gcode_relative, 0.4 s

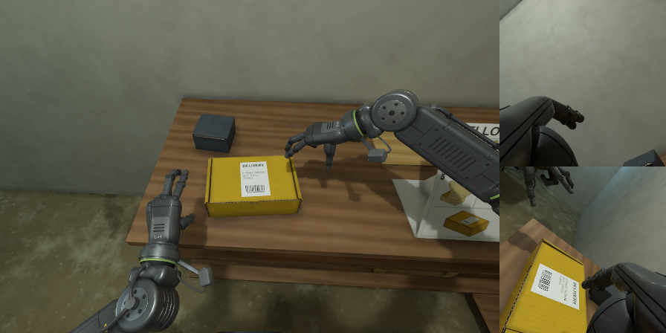R 496 -140 1000, 5 13 -99, 30 94 14, 81, tips 13 -10 103, 20 89 104, 5 90 105, -8 34 56, -18 33 50. L 393 129 1004, 84 -13 -52, -54 -14 -83, 81, tips 12 10 103, 20 -89 104, 5 -90 105, -8 -34 55, -18 -33 50. Base. Head 0 50. Camera 129 -1 1420, 64 0 -77, 0 -100 0

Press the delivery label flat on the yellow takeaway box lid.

M2
